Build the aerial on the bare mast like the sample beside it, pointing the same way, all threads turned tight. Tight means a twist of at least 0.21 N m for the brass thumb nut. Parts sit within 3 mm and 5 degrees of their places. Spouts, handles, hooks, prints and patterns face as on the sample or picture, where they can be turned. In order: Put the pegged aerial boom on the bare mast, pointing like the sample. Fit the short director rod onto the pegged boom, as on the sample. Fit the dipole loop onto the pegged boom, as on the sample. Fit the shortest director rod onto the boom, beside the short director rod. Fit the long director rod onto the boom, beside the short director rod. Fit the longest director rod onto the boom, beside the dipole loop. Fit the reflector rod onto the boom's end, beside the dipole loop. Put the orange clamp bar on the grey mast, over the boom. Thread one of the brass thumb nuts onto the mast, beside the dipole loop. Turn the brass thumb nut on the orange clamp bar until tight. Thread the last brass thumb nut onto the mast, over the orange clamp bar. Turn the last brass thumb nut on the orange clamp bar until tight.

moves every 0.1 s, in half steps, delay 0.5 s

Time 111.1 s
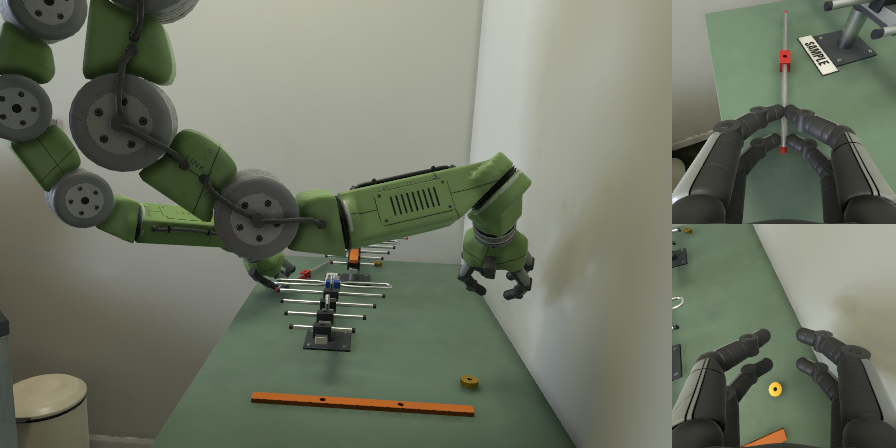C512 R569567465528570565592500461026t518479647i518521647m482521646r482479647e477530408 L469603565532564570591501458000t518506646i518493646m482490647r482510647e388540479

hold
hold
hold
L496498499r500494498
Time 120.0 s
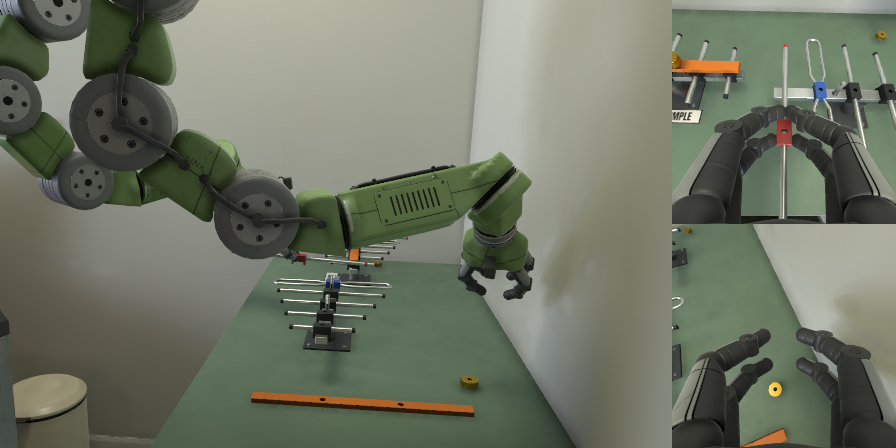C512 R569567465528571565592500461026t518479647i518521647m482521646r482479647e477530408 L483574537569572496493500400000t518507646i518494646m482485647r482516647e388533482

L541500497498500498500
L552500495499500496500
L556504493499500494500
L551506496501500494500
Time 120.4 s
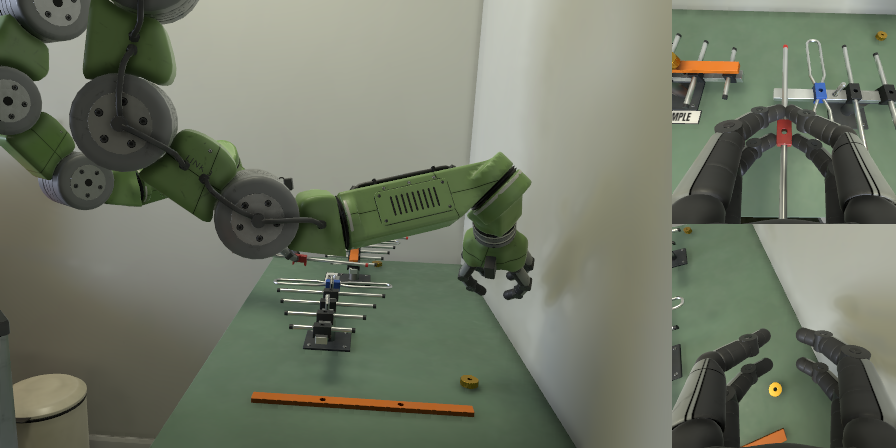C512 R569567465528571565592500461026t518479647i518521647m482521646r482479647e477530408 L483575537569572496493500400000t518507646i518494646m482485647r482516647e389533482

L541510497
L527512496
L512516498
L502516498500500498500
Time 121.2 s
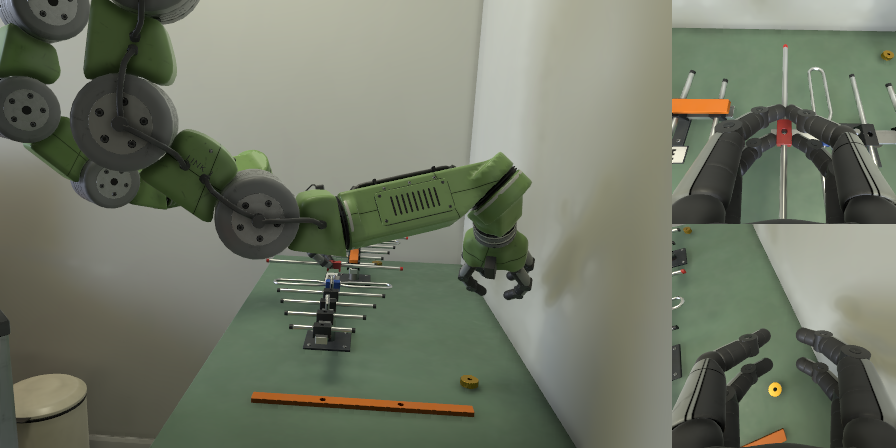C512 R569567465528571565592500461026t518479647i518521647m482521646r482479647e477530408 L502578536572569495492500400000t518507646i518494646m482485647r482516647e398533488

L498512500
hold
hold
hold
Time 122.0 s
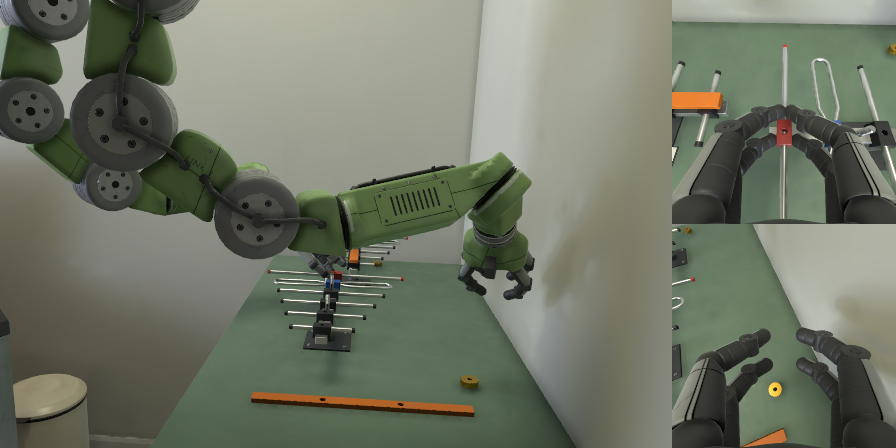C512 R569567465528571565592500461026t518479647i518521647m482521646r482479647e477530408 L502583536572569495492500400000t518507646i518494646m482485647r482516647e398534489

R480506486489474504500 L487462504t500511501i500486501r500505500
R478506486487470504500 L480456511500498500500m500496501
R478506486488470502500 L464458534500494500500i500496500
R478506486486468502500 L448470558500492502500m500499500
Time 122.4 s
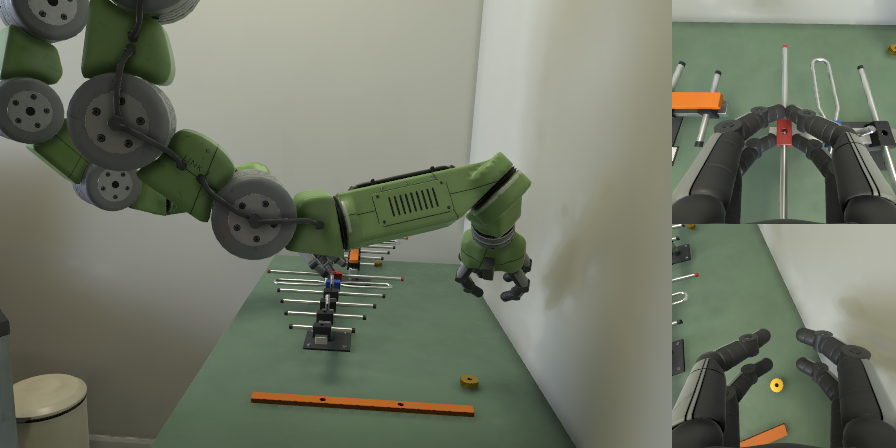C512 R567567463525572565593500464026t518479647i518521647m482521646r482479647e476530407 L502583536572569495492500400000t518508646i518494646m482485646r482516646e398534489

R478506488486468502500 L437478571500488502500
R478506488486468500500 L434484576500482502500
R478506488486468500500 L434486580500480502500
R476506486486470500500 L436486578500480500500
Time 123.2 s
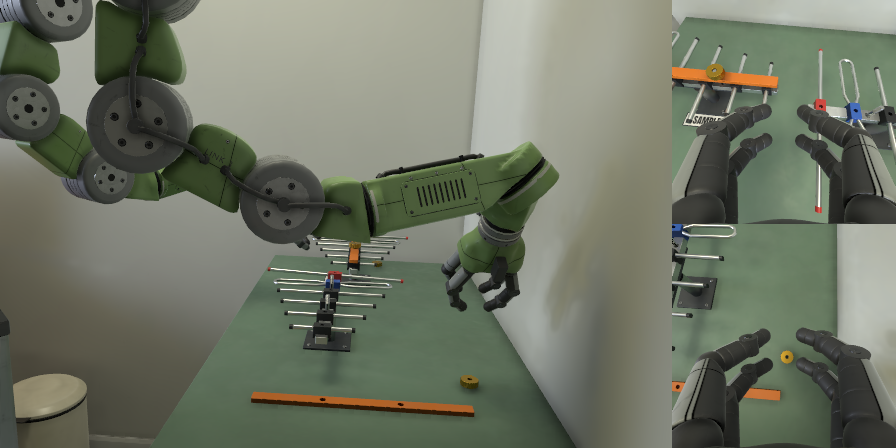C512 R558571457496583555600499507026t518479647i518521647m482521646r482479647e484526408 L486571554572569503504500400026t518521647i518479647m482479647r482521646e394532490

R487500494498496500500 L442490569502486502500
L450494558500490502500e499498532
L464496543
L480498525
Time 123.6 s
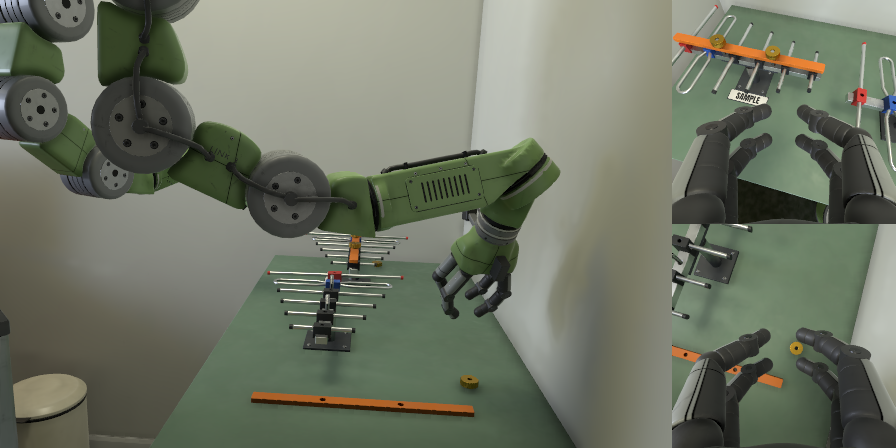C512 R553573454488588546596500527026t518479647i518521647m482521646r482479647e485524409 L470568573570570515522499402026t518521647i518479647m482479647r482521646e392530495

L490498511
hold
L498498498
R498498498
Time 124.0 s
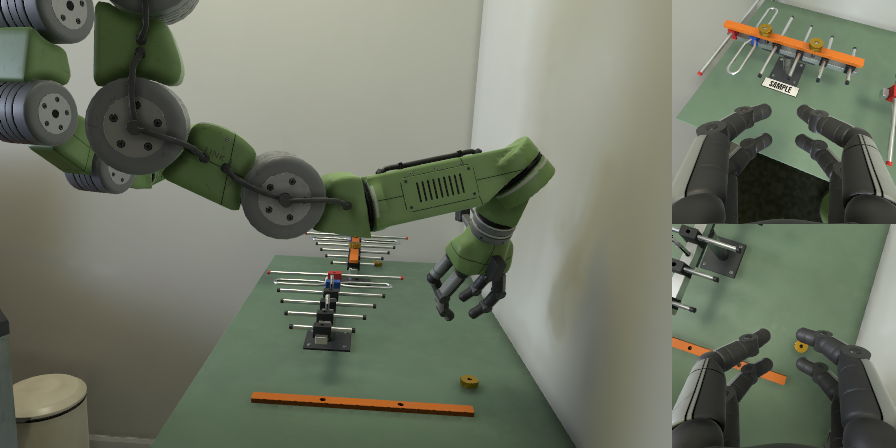C512 R551573454487588545596500528026t518479647i518521647m482521646r482479647e484525409 L460567586568571520529499404026t518521647i518479647m482479647r482521646e392529501

hold
Rt500498501i500502501m500502501r500498501
Rt500487504i500514504m500513504r500487504
Rt500470504i500532504m500532504r500468504
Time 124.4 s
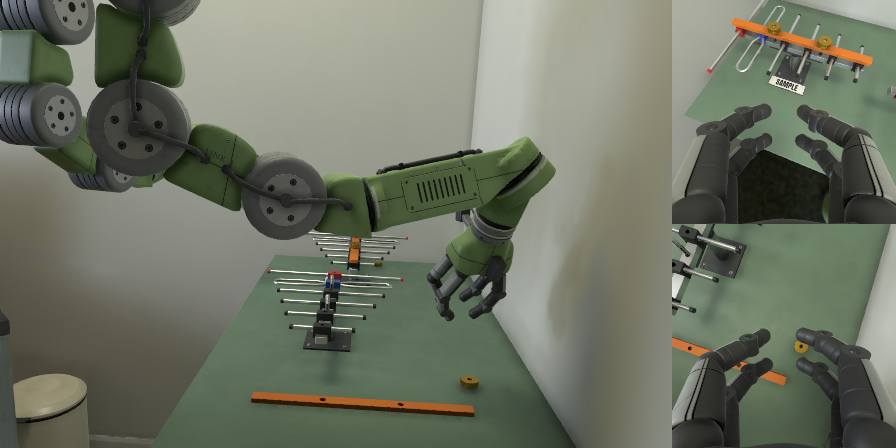C512 R551573454487588545596500528026t518479647i518521647m482521646r482479647e484525409 L458567588568571520529500404026t518521647i518479647m482479647r482521646e392529502

Rt500457500i500544500m500544500r500456500
Rt500463496i500539496m500539496r500461496
Rt500478495
Rt500491497
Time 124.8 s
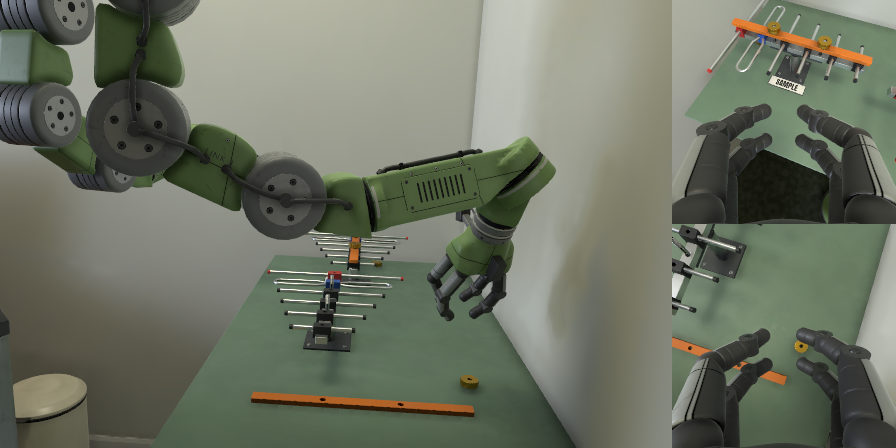C512 R551573454487588545596500528029t518477648i518522647m482523647r482478647e484525409 L459567588568571520529500404026t518521647i518479647m482479647r482521646e392529502

Rm500503499
hold
Rt500504501i500498500m500498500r500502500e500490500 Le500488500
R493500495t500514500i500492500m500492500r500508500
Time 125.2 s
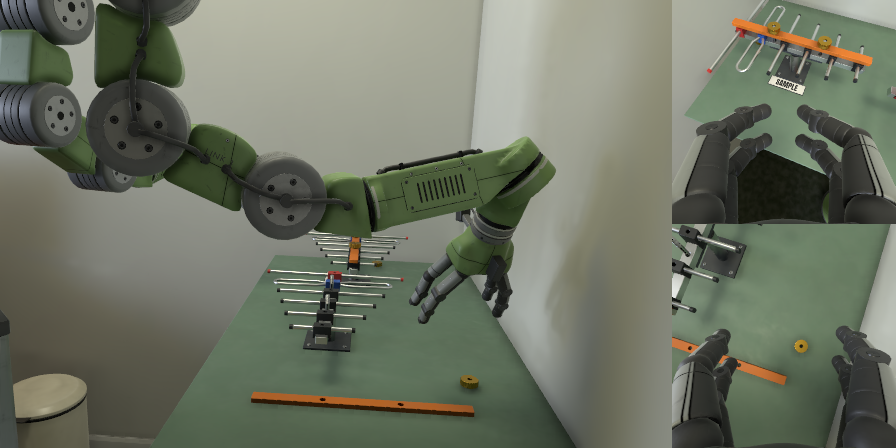C512 R551573454487588545596500528122t518431648i518568649m482569648r482432649e484525409 L459567588568571520529500404026t518521647i518479647m482479647r482521646e392529502

R485502491500498500500t500512500i500489500m500488500r500511500
R477508490498492500500t500509499i500490499m500489499r500510499
R477506490496488497500t500505499i500491499m500489499r500510499
R475510490494484497500t500505500i500490500m500489500r500511500
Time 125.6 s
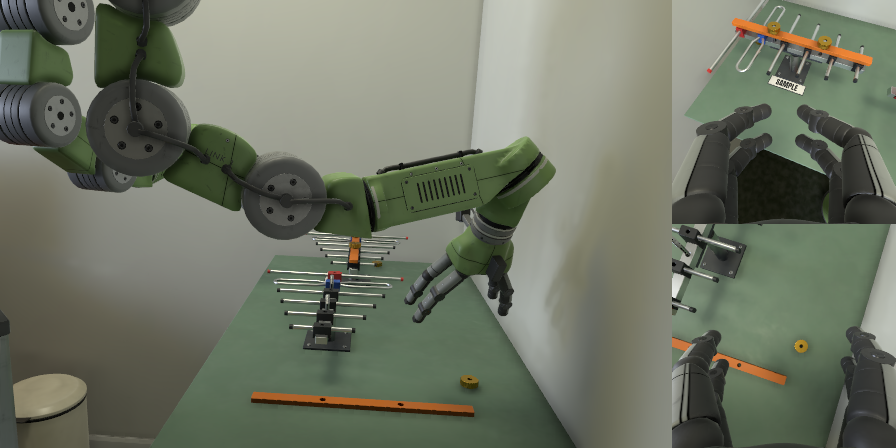C512 R551573454487588545596500528126t518426647i518574647m482574647r482426647e484525409 L459567588568571520529500404026t518521647i518479647m482479647r482521646e392529502

R476512488492480497500t500505500i500489500m500488500r500512500
R478512488490478496500t500506500i500489500m500487498r500512500
R479510490490476496500t500507500i500489497m500488494r500512495
R479512492490474496500t500508500i500489492m500487488r500512490
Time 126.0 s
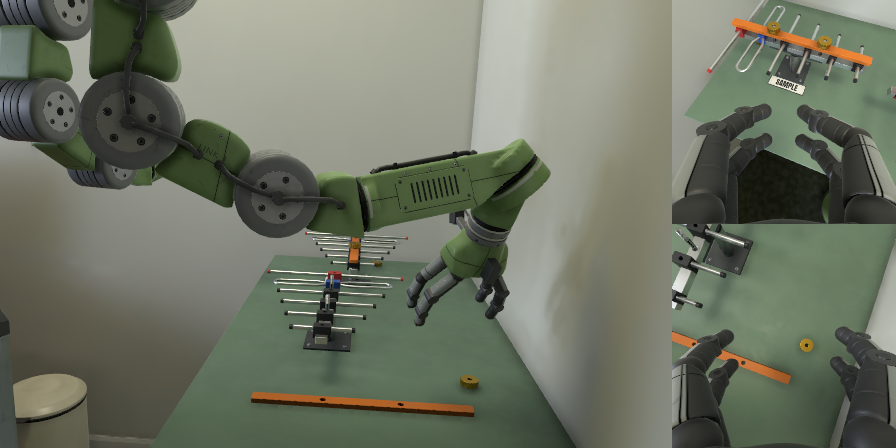C512 R548574452485589543595500532105t518440647i518561647m482560647r482439647e482524409 L459567588568571520529500404026t518521647i518479647m482479647r482521646e392527502

R481514491493474495500t500508499i500487486m500488486r500513485
R481512491493476495500t500508495i500488487m500489491r500511489
R479512492493476495500t500509492i500489492m500490496r500510494
R479514492491476494500t500509488i500490497m500496499r500508498
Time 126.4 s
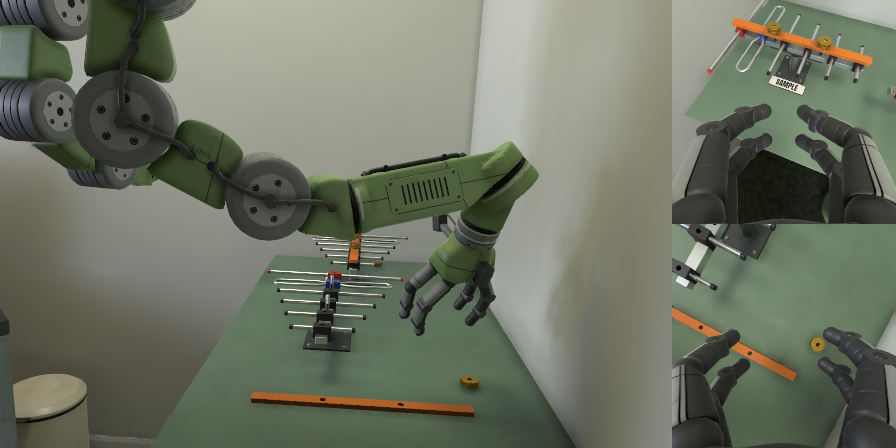C512 R543577450482592536589500546084t518448647i518548647m482545645r482454646e480525409 L459567588568571520529500404026t518521647i518479647m482479647r482521646e392527502

R481514491493476493500t500511489i500494499m500495499
R481512491493474493500t500509493i500496500
R481514491493474493500t500508497m500498500
R481514491493476493500t500497501i500498499m500498499r500502499
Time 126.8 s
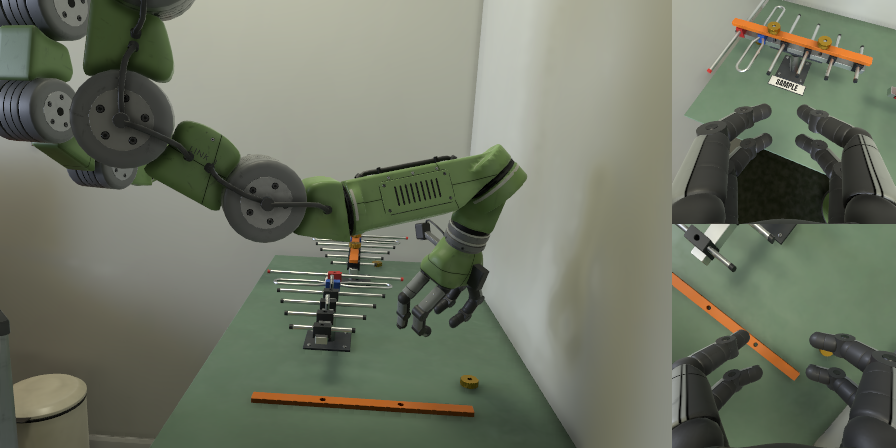C512 R539580448480594526579500562057t518458643i518531632m482529631r482470632e478526410 L459567588568571520529500404026t518521647i518479647m482479647r482521646e392527502

R481514493493476493500t500503498i500492497m500492497r500508497
R481514493495476491500t500502499i500499500m500499500r500501500
R481516491495474491500t500508497i500495498m500495498r500505498
R481516491495476491500t500503500i500504501m500504501r500496501
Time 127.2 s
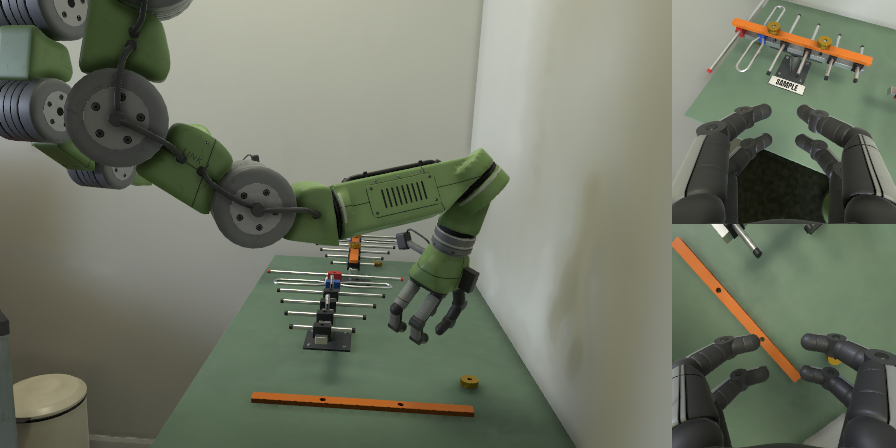C512 R535584445481597516564500577035t518473631i518523631m482523630r482477631e474528410 L459567588568571520529500404026t518521647i518479647m482479647r482521646e392527502

R481514491495476491500
R481516493495476491500m500504502r500496502
R481516493497474491500
R483516491497474491500
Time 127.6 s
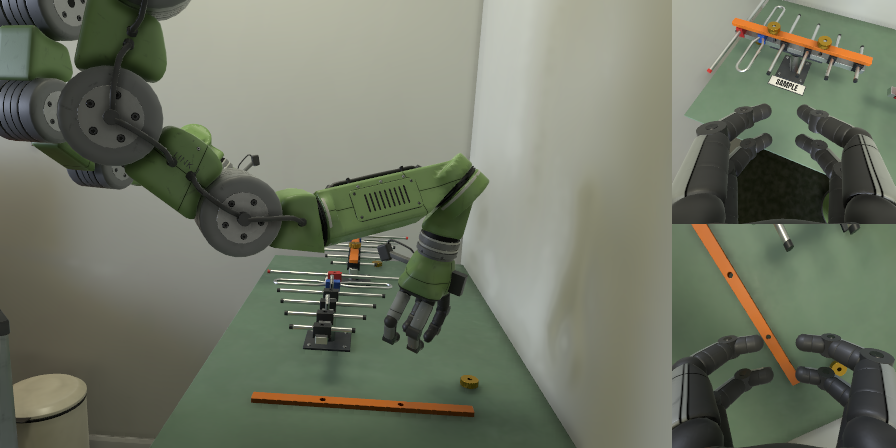C512 R532587444484598510550499586029t518474630i518519630m482519629r482481629e470530410 L459567588568571520529500404026t518521647i518479647m482479647r482521646e392527502

R481516491498476489500
R479518490498478489500
R479518490499480492500
R481518491499482494500
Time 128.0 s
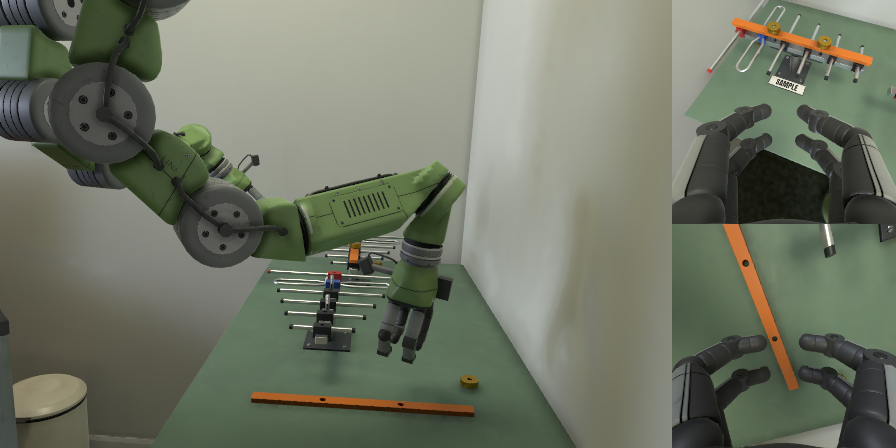C512 R528590442489599504533500594029t518477630i518522630m482522630r482478630e465534409 L459567588568571520529500404026t518521647i518479647m482479647r482521646e392527502

R480520488499486494500
R483516491501490496500
R485514491500494498500
R491508494
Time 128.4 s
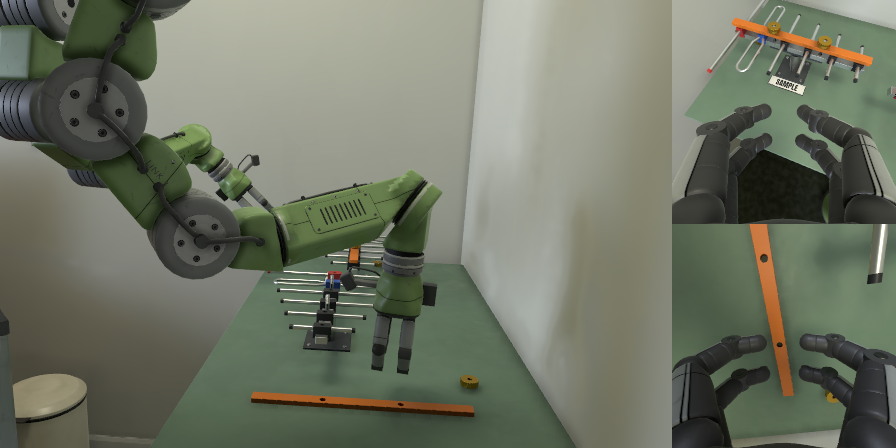C512 R524595440497600501514500599030t518477630i518523630m482523631r482477631e457537406 L458567588568571520529500404026t518521647i518479647m482479647r482521646e392527502

hold
hold
hold
R500506498
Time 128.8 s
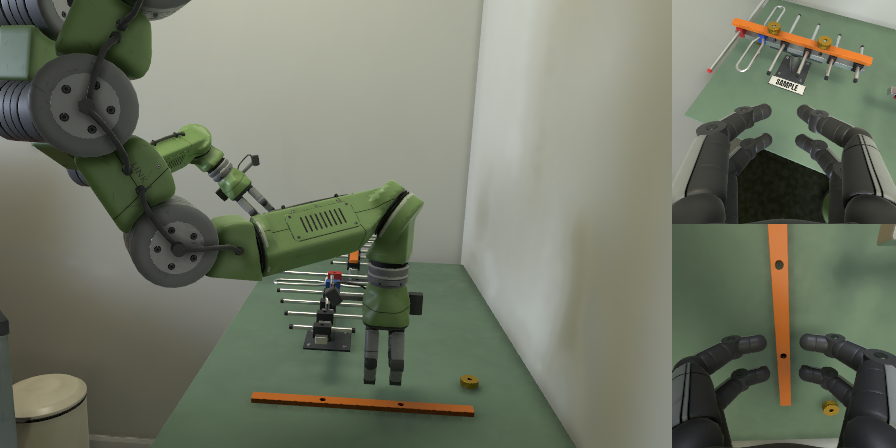C512 R521598439500600501506499600030t518477630i518523630m482523631r482477631e452538404 L458567588568571520529500404026t518521647i518479647m482479647r482521646e392527502

R500516498
R500530498
R502540498
R500542498
R498536500t500504500i500498500m500497500r500503500
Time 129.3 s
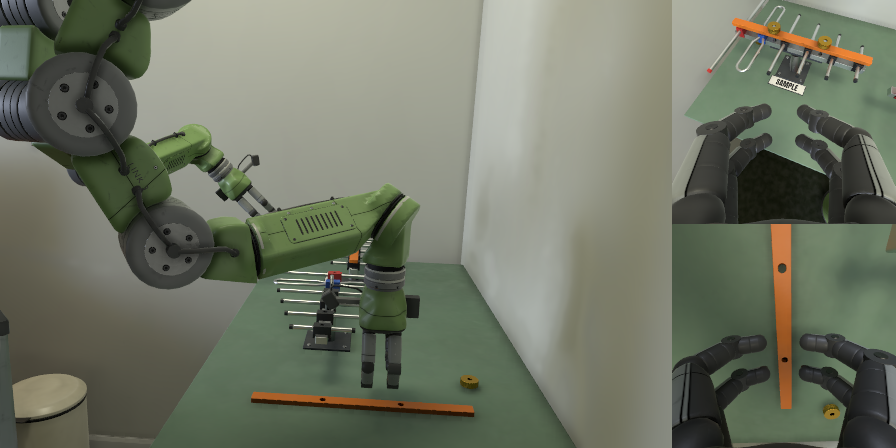C512 R520599438500600500506500600030t518477630i518523630m482523631r482477631e451539403 L459567588568571520529500404026t518521647i518479647m482479647r482521646e392527502

R498524500t500506500i500495500m500495500r500505500
R498516498m500495500r500505500
Rt500503500i500495500m500495500r500505500
Rt500502500i500495500m500495500r500505500
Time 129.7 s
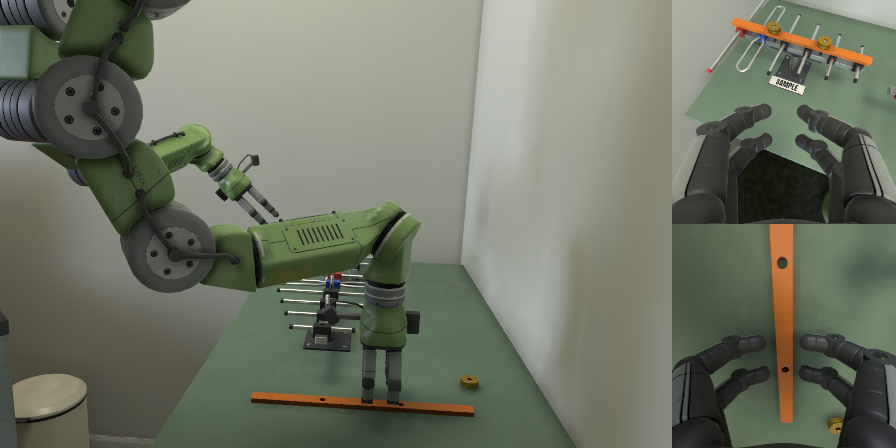C512 R520607438499600500506500600030t518477630i518523630m482523631r482477631e452540403 L458567588568571520529500404026t518521647i518479647m482479647r482521646e392527502

Rt500502500i500495500m500495500r500505500
Rt500499499i500498499m500498498r500502498
Rt500502498i500494497m500493496r500507496
Rt500506496i500490494m500489493r500512493
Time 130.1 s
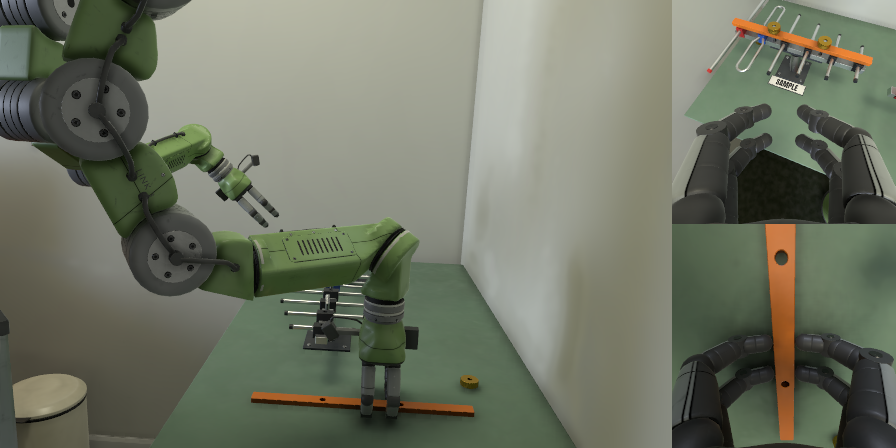C512 R520611438500600500506500600020t518482630i518518630m482518631r482482631e452541403 L459567588568571520529500404026t518521647i518479647m482479647r482521646e392527502

R500500500i500489494m500488493r500513493
Rt500506497i500491495m500489494
R498498498r500512494
R498488498
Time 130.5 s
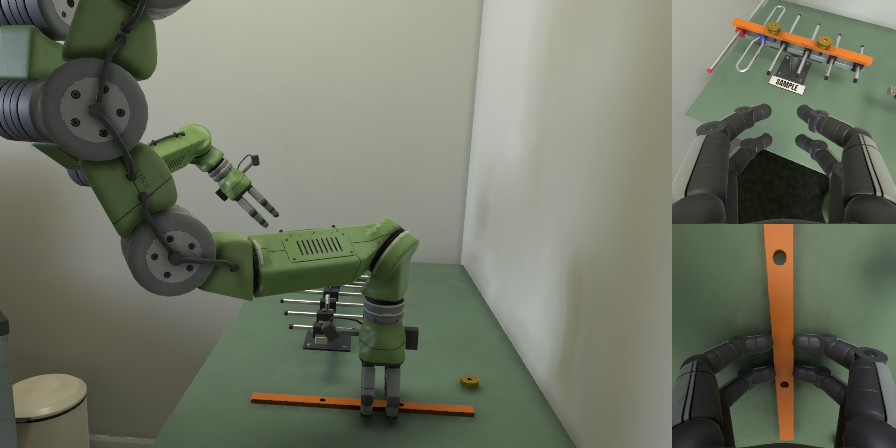C512 R520611438500600500506500600018t518482630i518516631m482516631r482483631e452541403 L458567588568571520529500404026t518521647i518479647m482479647r482521646e392527502

R500476498500498500500
R500456500500494500500
R497436504500490500500e502496500
R494424511500480500500e504492503
R491422519500468500500e507490505
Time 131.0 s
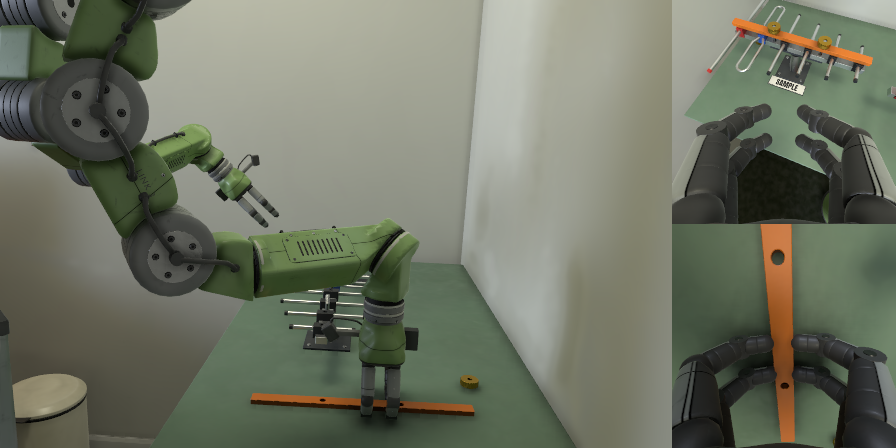C512 R520611438500600500506500600015t518484629i518515629m482515630r482484630e452541403 L459567588568571520529500404026t518521647i518479647m482479647r482521646e392527502

R487430526500464502500
R485444530500462502500
R483452538500462502500
R481460543500462500500
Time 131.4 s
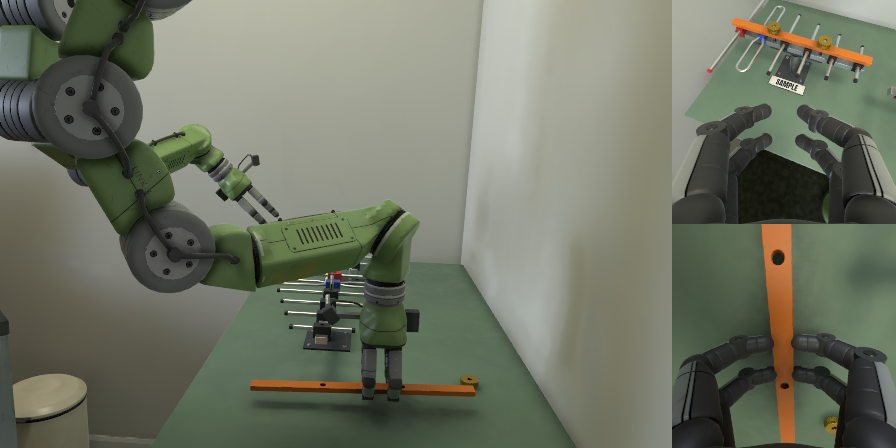C512 R520602439500600500502500600015t518484629i518515629m482515630r482484630e451540403 L459567588568571520529500404026t518521647i518479647m482479647r482521646e392528502

R478468547500462500500
R477474551500462502500
R477480553500462502500
R477484553502462500500
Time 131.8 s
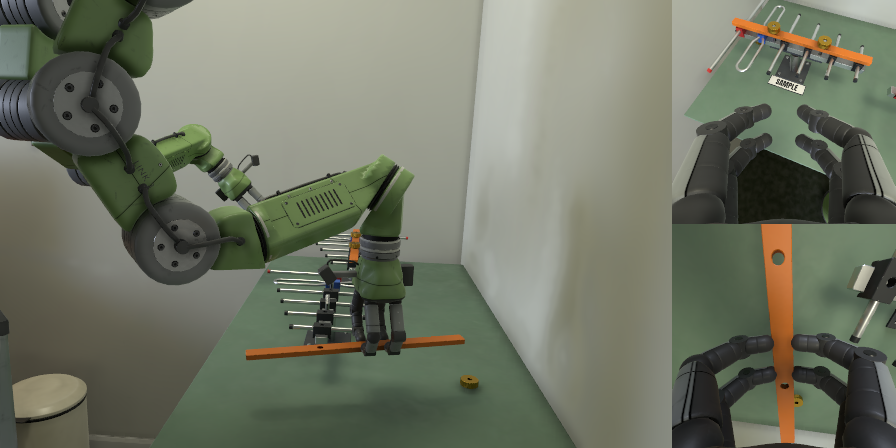C512 R518588444500600500477500597015t518484629i518515629m482515630r482484630e453538404 L458567588568571520529500404026t518521647i518479647m482479647r482521646e392527502

R477486555502462500500
R477488555500462500500
R475490555500462500500
R475492555502464502500
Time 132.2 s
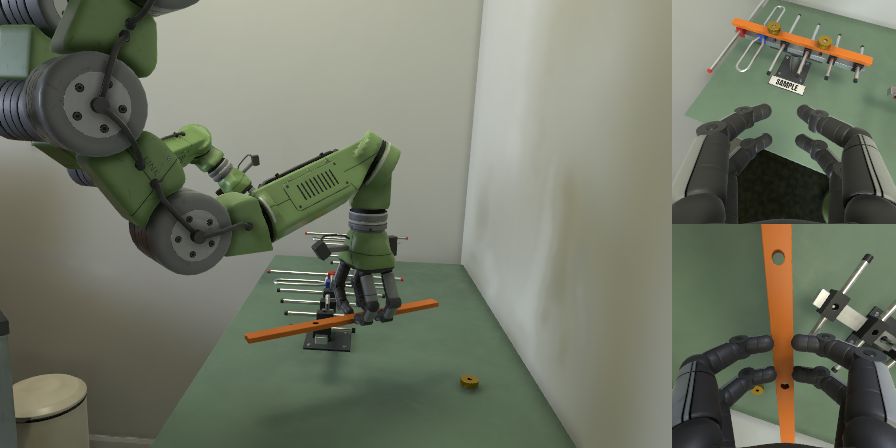C512 R513581455500600500450500587015t518484629i518515629m482515630r482484630e455535407 L458567588568571520529500404026t518521647i518479647m482479647r482521646e392527502

R475494555502464502500
R475496555502462500500
R475496555502462500500
R474496556500462500500
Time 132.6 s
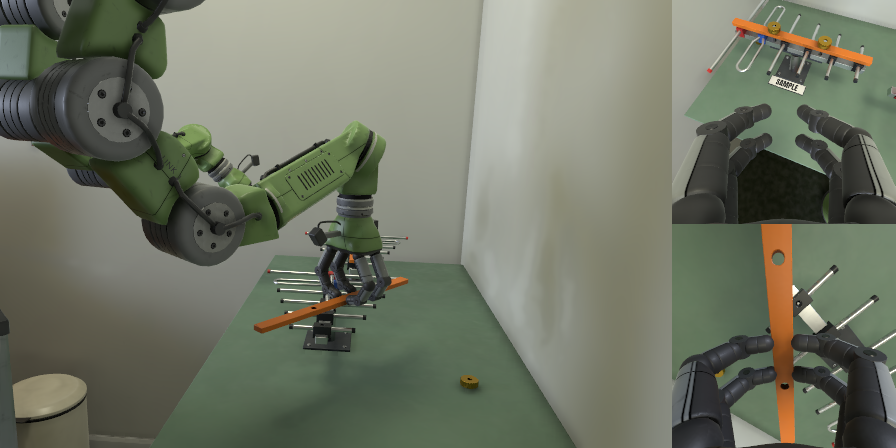C512 R508578467500600500428500569015t518484629i518515629m482515630r482484630e458534412 L458567588568571520529500404026t518521647i518479647m482479647r482521646e392527502

R474496558500462500500
R473498562502464500500
R470496568502470500500
R468496570502478500500e507496552 Le502498502
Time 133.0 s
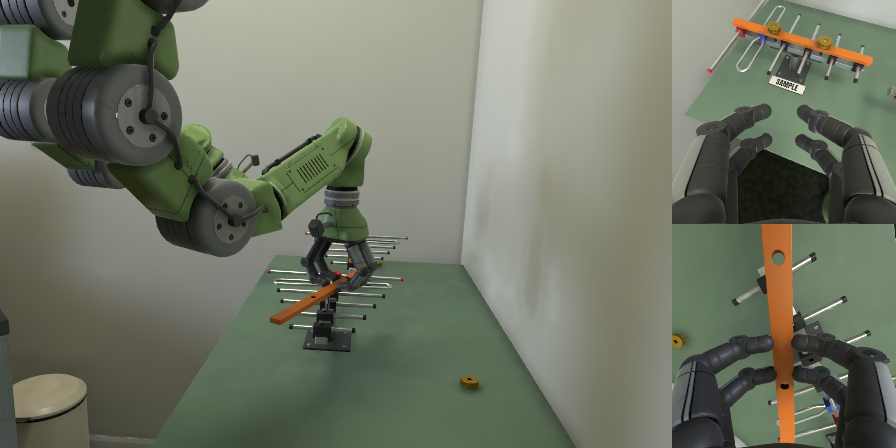C512 R503577479500600500411500546015t518484629i518515629m482515630r482484630e460533418 L458567588568571520529500404026t518521647i518479647m482479647r482521646e392527502

R475498553502486500500
R484498532
R494496513
hold
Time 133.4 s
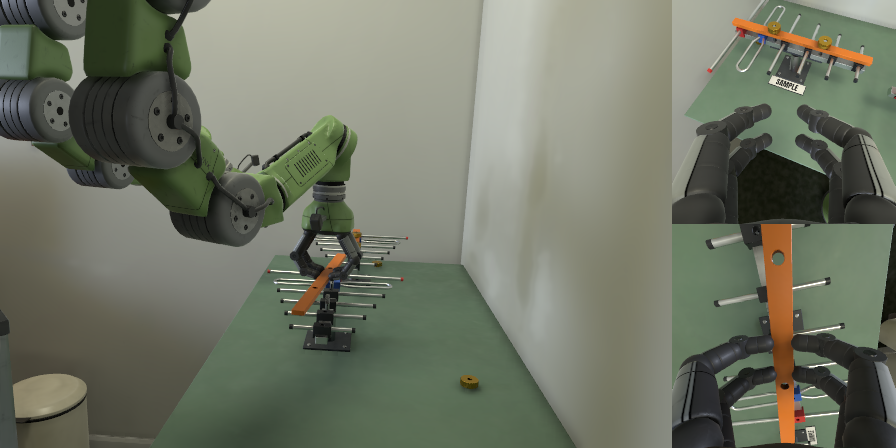C512 R497577493500600499402500519015t518484629i518515629m482515630r482484630e462532427 L458567588568571520529500404026t518521647i518479647m482479647r482521646e392527502

hold
hold
hold
hold
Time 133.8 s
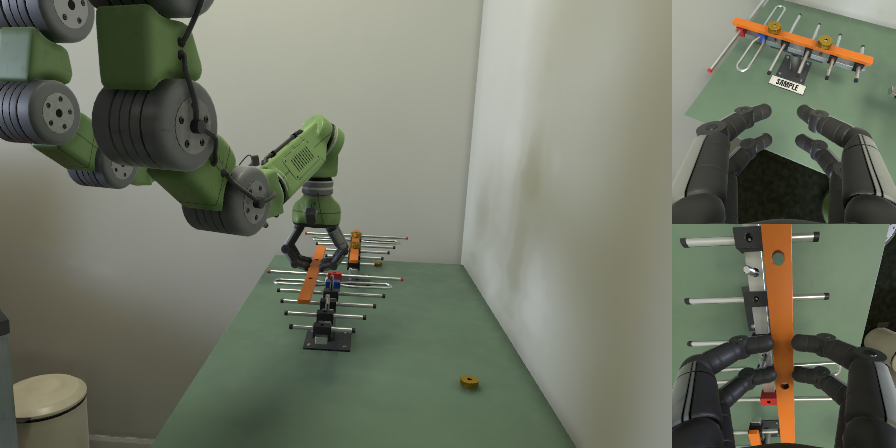C512 R492576505500600500400500508015t518484629i518515629m482515630r482484630e463531435 L458567588568571520529499404026t518521647i518479647m482479647r482521646e392527502

hold
R501498496
hold
R501498496
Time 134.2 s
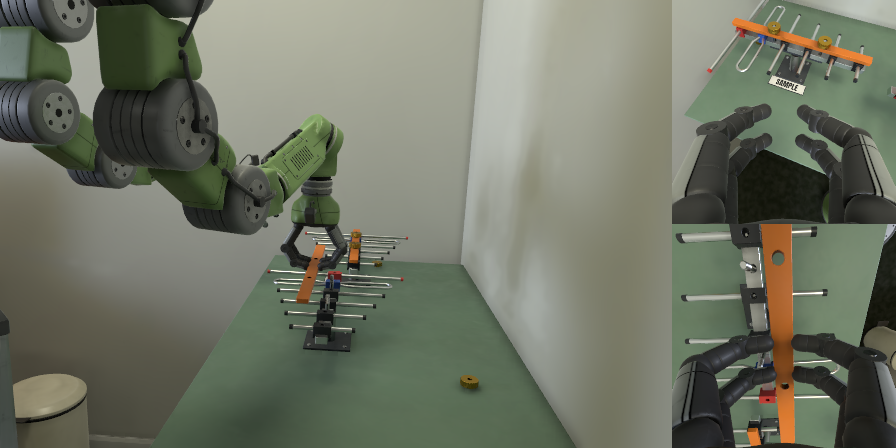C512 R492576505499600500400499508015t518484629i518515629m482515630r482484630e463531436 L458567588568571520529500404026t518521647i518479647m482479647r482521646e392527502

hold
hold
R507498497498500500500
R517498497
R531502495496500499500
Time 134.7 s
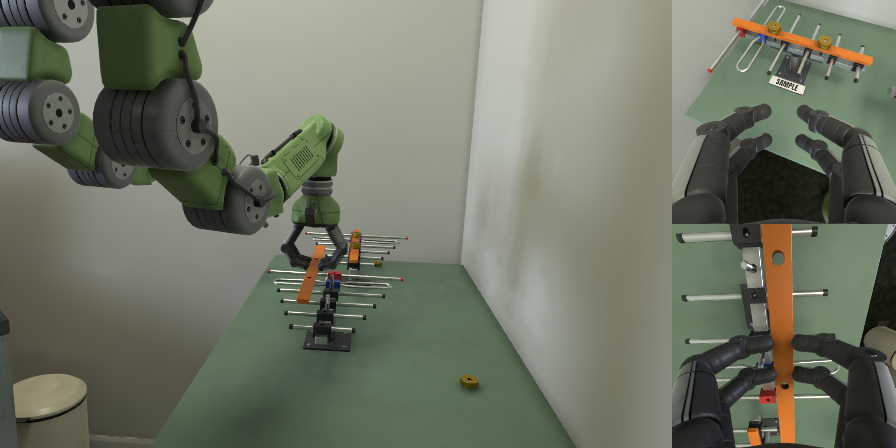C512 R492576505499600500400499508015t518484629i518515629m482515630r482484630e463531435 L458567588568571520529500404026t518521647i518479647m482479647r482521646e392527502

R539508494494500501500
R531512495494502501500
R519516495
R507518495
R500516498
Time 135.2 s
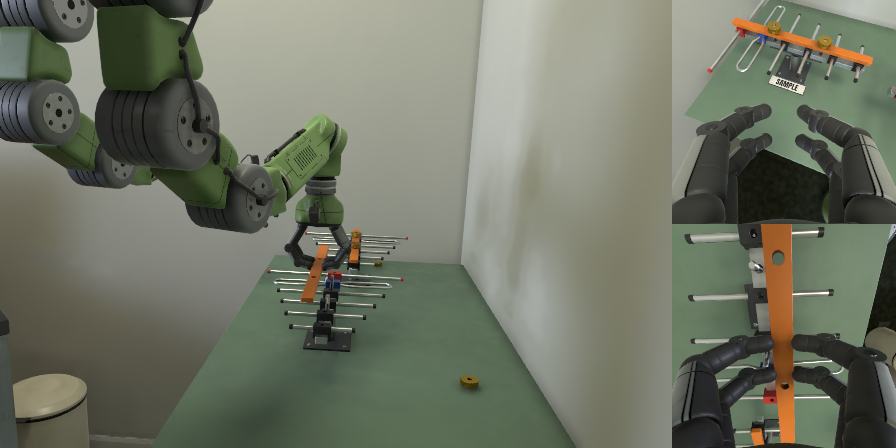C512 R495576505500600499400500508015t518484629i518515629m482515630r482484630e464531436 L458567588568571520529499404026t518521647i518479647m482479647r482521646e392527502

R498516498
R498516498t500505498i500490495m500490496r500513493
R499518496
R501520496
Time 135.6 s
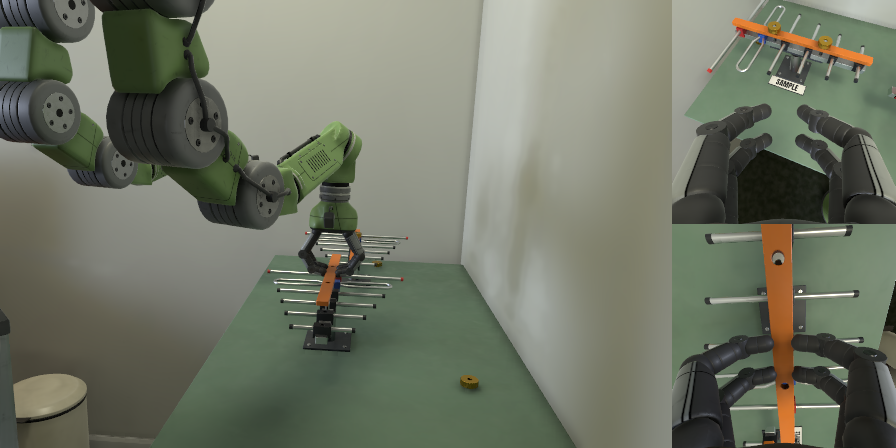C512 R501580504499600495400499509015t518484629i518515629m482515630r482484630e467530439 L459567588568571520529499404026t518521647i518479647m482479647r482521646e392527502

R500518498
R500514498
hold
hold
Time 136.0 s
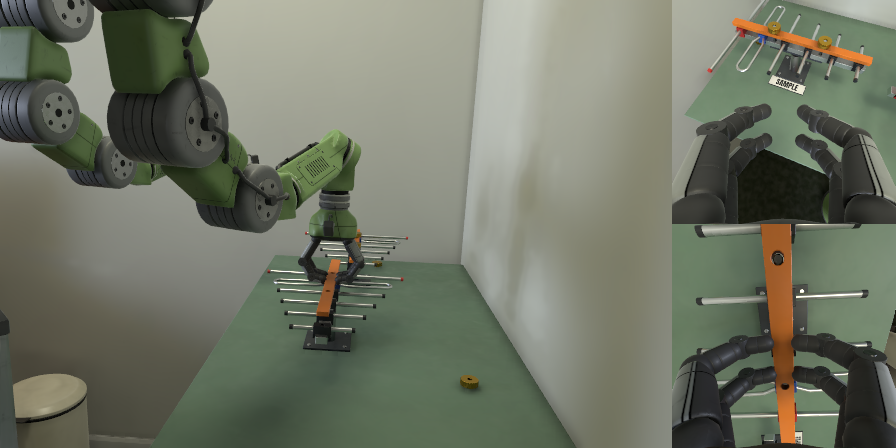C512 R500584504499600495400500509015t518484629i518515629m482515630r482484630e467531439 L458567588568571520529500404026t518521647i518479647m482479647r482521646e392527502

hold
Rt500503499i500495498m500494498r500506497
Rt500500501i500499500m500499500r500501500
Rt500499500i500501500m500501500r500499500
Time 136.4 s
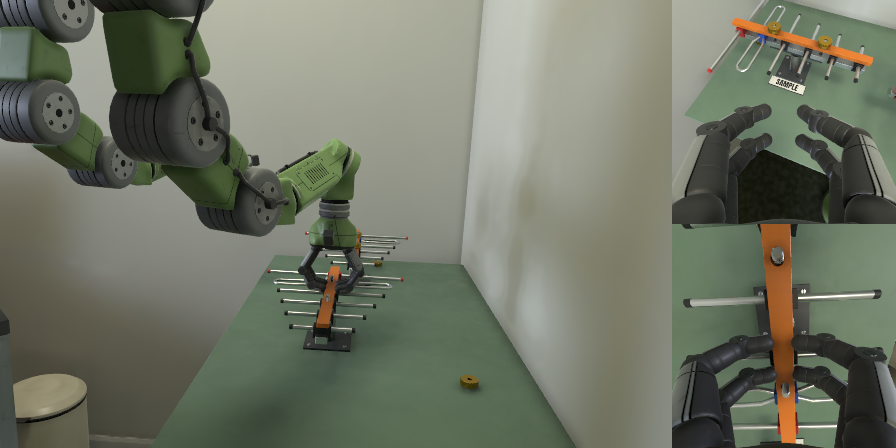C512 R501587505499600496400500509015t518484630i518515630m482516630r482485630e467532438 L458567588568571520529500404026t518521647i518479647m482479647r482521646e392527502

Rt500498499i500502500m500501500r500499500
Rt500498499i500502499m500502499r500498499
Rt500497500i500503500m500503500r500497500
R499500496t500498500m500503500r500497500
Ri500503500
Ri500502500
hold
R500492498
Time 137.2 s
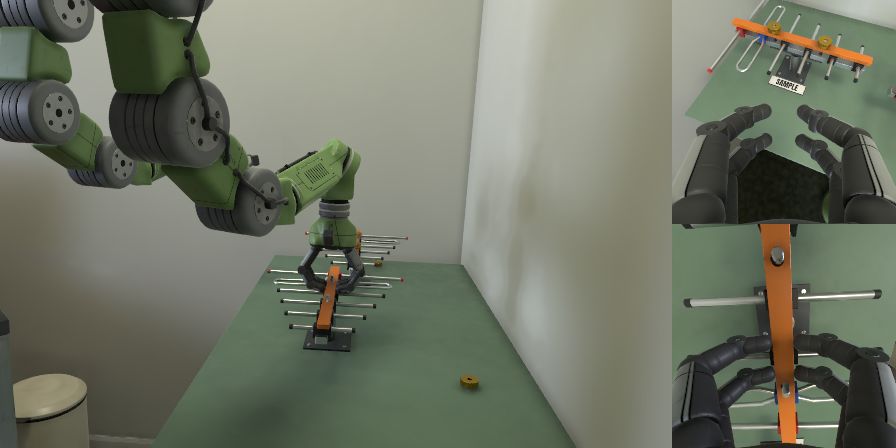C512 R501587505499600495400500509020t518481630i518517630m482518630r482483630e467532438 L458567588568571520529499404026t518521647i518479647m482479647r482521646e392527502

R500480498
R508468491
R522462479500498500500t500500501
R545470461500496500500
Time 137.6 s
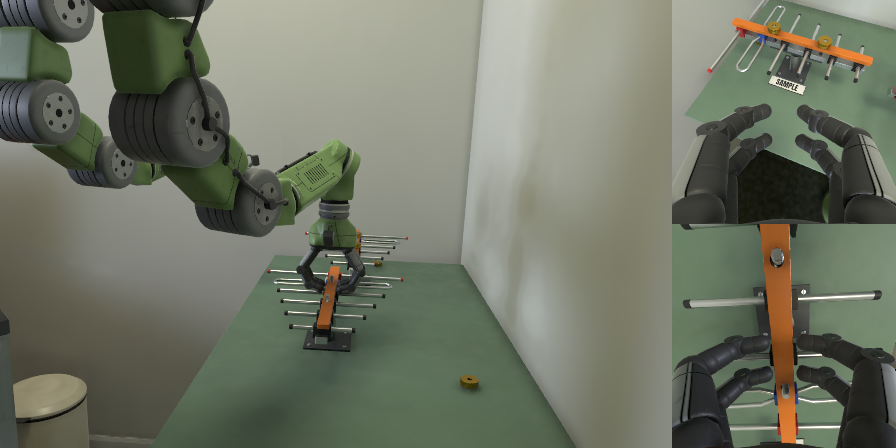C512 R500587504499600495400500509025t518479630i518520630m482520630r482480630e467532438 L458567588568571520529500404026t518521647i518479647m482479647r482521646e392527502

R569488441502494500500
R583506431502490500500
R585516427502488498500
R585520429502488498500
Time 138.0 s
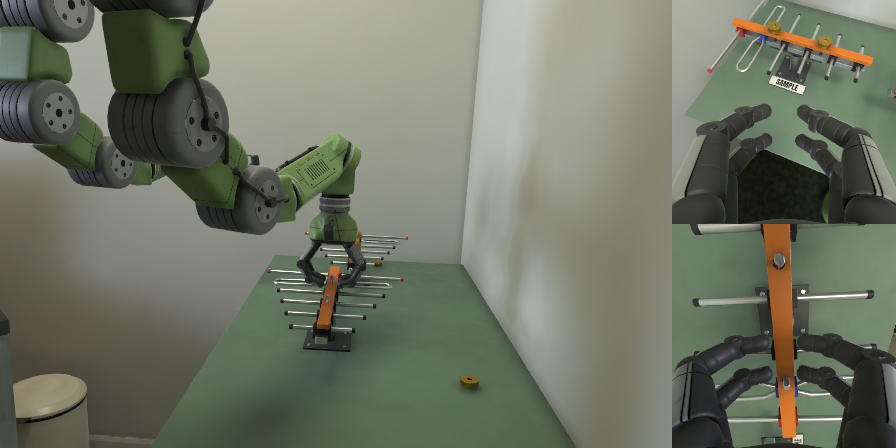C512 R502583503499600496400500509025t518479630i518520630m482521631r482480630e467531438 L458567588568571520529499404026t518521647i518479647m482479647r482521646e392527502

R583526431502488498500
R585528431500488498500i500501501
R583530431500488498500
R583532431502488498500r500499500
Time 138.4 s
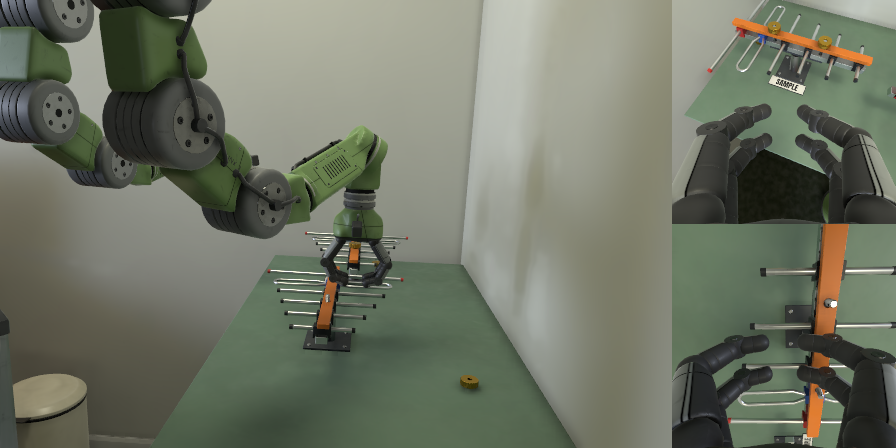C512 R514581493499600497400499504025t518479631i518520630m482521631r482480630e471532433 L458567588568571520529499404026t518521647i518479647m482479647r482521646e392527502

R581536430502488498500
R576534436502488498500
R569534443502492498500
R554528454500496498500
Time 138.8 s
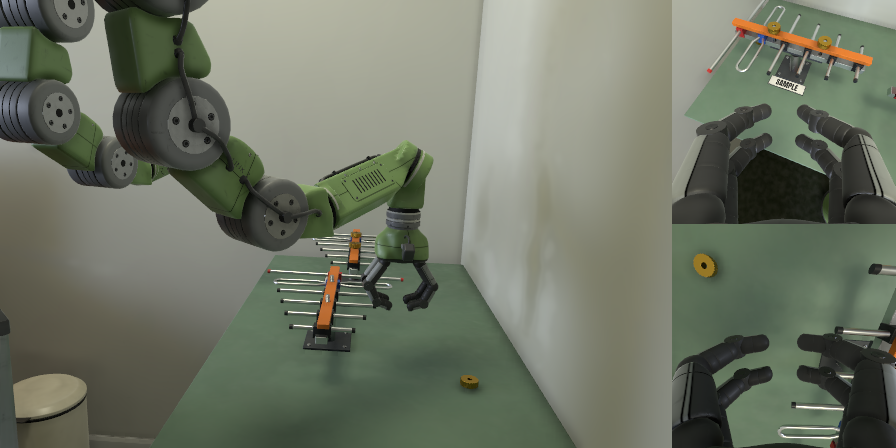C512 R533586478500600498400499494026t518479631i518521630m482521631r482480630e477534428 L458567588568571520529500404026t518521647i518479647m482479647r482521646e392527502

R536518469
R517508485
R505502495
hold
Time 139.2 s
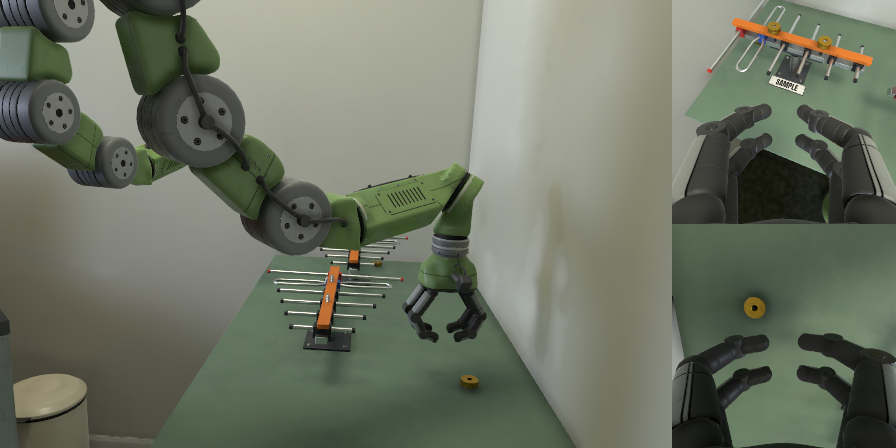C512 R553595463499600500401499485026t518479631i518521631m482521631r482479630e487533423 L459567588568571520529500404026t518521647i518479647m482479647r482521646e392527502

R498498500
hold
hold
hold
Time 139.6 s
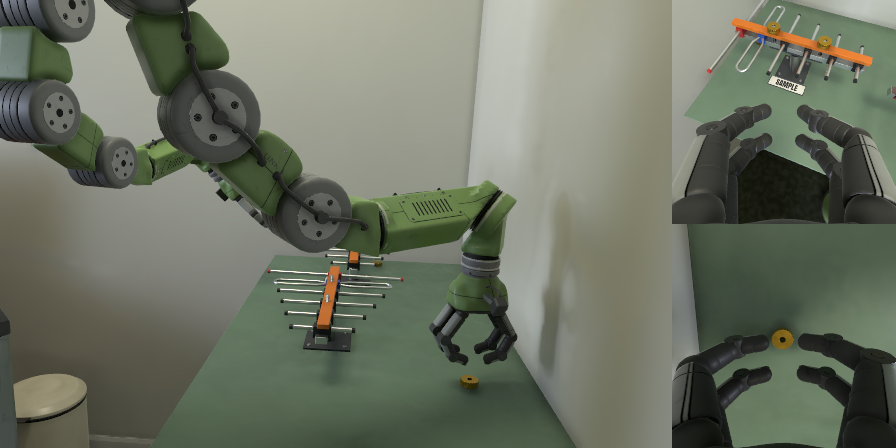C512 R560599457499600500401499483026t518479631i518521631m482521631r482479630e491532423 L459567588568571520529500404026t518521647i518479647m482479647r482521646e392527502

R496498499
hold
R498498500
hold
hold
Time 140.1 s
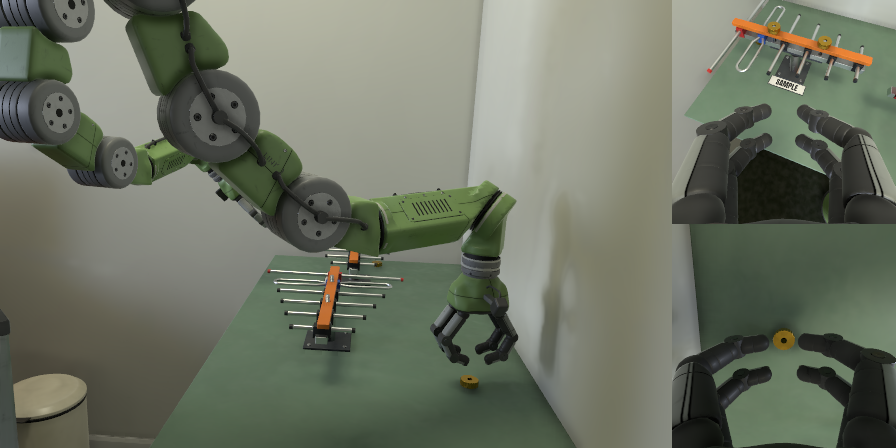C512 R560599457500600500401500484026t518479631i518521631m482521631r482479630e491532423 L459567588568571520529500404026t518521647i518479647m482479647r482521646e392527502

R498506498
R500516498
R500530500
R500540500
R498540500
